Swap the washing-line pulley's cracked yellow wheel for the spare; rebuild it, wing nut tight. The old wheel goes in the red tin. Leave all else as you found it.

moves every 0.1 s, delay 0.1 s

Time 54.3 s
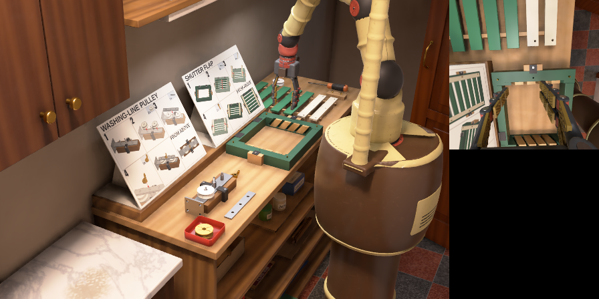C529 R562755812500600500588500452074e590607747

B501495500
B504487500
B506477500
R501500502 B508467500
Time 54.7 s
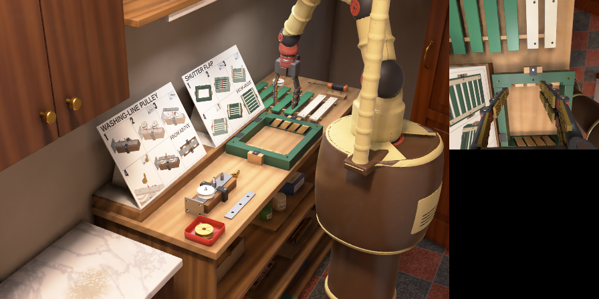C529 R564754816500600500588500452074e593607752

B510459500
B512452500
B514446500
B515440500
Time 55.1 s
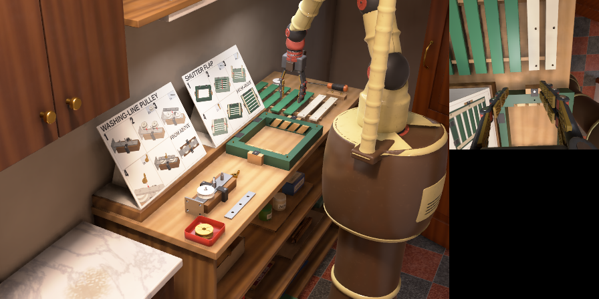C529 R574755835500600500588500452074e602607771

B516436500
B516434500
B517432500
B517432500
